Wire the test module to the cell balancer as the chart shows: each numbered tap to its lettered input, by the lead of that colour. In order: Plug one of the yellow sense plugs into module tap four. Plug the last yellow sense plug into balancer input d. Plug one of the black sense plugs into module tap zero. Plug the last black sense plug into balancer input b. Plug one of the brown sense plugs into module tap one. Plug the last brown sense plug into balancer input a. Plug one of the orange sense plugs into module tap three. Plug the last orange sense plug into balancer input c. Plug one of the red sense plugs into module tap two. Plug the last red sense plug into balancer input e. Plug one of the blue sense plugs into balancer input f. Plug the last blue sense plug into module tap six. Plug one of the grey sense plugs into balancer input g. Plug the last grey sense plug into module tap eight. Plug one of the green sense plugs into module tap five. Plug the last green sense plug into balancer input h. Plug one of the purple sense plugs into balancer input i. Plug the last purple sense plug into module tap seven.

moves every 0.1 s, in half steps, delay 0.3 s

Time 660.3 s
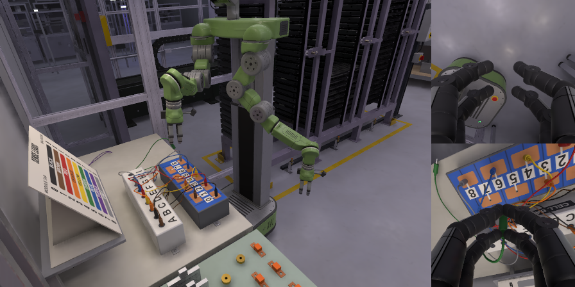C529 R448626484487599496530500405000t519495647i518505648m482508647r482490647e466587559 L605728516501600500465500406024t518520646i518480647m482480647r482520647e549626553

R502570499484460519500
R499556506488474511500
R497540509493488505500
R497520507498496501500
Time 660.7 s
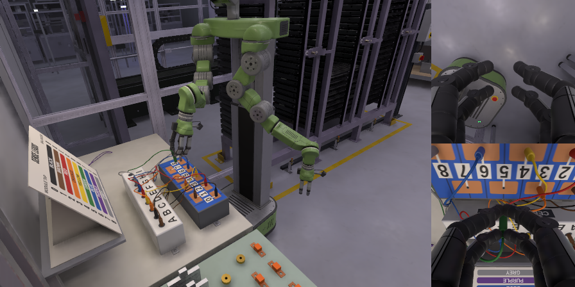C529 R450641478471593476564500423000t519495647i518505648m482508647r482491647e473610567 L605728516501600500465500406024t518520646i518480647m482480647r482520647e549626553

hold
hold
R501500504
hold
